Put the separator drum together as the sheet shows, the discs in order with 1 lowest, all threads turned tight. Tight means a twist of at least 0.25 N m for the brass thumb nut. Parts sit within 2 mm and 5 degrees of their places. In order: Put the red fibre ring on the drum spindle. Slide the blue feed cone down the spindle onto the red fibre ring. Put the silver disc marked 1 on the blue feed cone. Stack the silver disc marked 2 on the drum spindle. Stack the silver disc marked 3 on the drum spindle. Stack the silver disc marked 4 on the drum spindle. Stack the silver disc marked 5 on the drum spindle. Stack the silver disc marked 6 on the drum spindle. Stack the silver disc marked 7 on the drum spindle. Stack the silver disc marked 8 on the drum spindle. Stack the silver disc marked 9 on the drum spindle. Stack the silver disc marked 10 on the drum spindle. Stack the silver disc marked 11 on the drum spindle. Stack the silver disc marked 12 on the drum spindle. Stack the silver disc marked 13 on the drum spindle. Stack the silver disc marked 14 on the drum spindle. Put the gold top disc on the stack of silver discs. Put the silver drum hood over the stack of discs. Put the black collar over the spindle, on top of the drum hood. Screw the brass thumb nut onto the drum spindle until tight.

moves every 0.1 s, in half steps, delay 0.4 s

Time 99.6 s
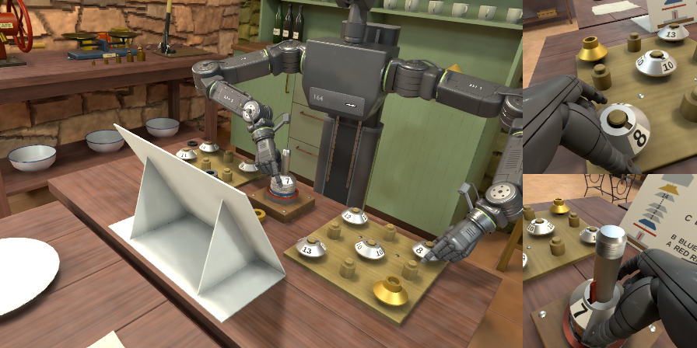C527 R524621492552585489478501402045t513500605i513578606m506538552r491535547l482535543e461576580 L612636435458585533561500579057t512508604i512413605m505463562r492466555l482467550e677562494

R498498502t500498500i500502500 Lt500490501i500509502m500500497r500500497l501500498
R489496506t500495499i500505499m500500502r500500501l500499501 Lt501488501i501510501
R475490508t500495499i500506499m500499505l500500502 L498496502m500500497l501500498
R461474510t500496499m500498506r500499505l500499503 L498486502i501510501m500500497r500500498l500500498
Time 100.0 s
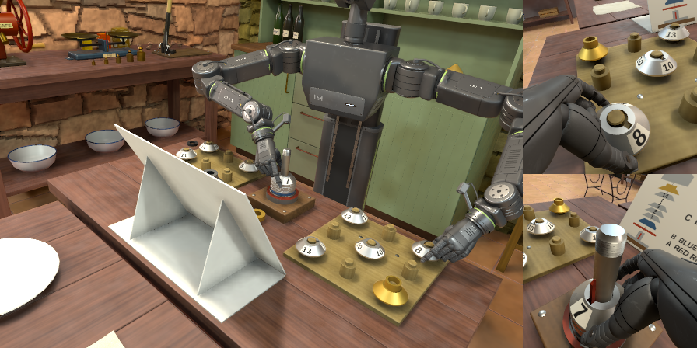C527 R524622492552585489478501402049t513498605i513580606m506538552r491535547l482535543e461576580 L612636436458585533561500579046t512500605i512421606m505463561r492466555l482467550e677562494

R452460516t500497499m500499506r500499504l501498503 L500472502i500510501r500500498
R446456529498504500500i500501500m500500505l501499504 L501448504m500500497r500500498l500500498
R441462548500506500500r500501503 L497432505r500500498
R439478574500508500500r500501503l500500503 L482420515498506500500
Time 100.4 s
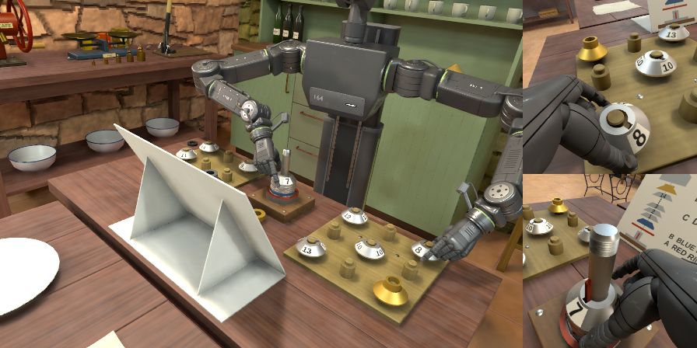C527 R521620492552585489478501402056t513493604i513587605m506536557r492534549l482535545e460574582 L612636436458585533561499579044t513499605i513421606m505463558r492466552l482467547e677562494

R442494598500510500500r500500502 L460420527500514500500m500500498r500500498l500499498
R447510615500510500500r500500502 L432422543500520500500
R454520622500510500500 L410426557500522500500
R461532625500510500500m500500501r500500501 L395434567500522500500m500499499r500499499l500499499
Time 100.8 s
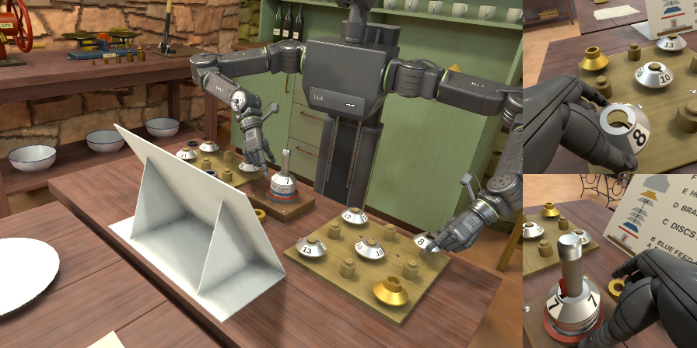C527 R511614500551585487475500403058t513491603i513587605m506536562r492534554l482533549e457570592 L611625436458585533562500579044t513499605i513421606m505463555r492466550l482467545e680560497

R467542625500510500500 L388440572500522502500
R472552622500510500500 L382444575500524502500
R475560613502510500500 L380448575500524502500
R482568594502510500500e523488567 L380452575500524500500r500499499e454482452
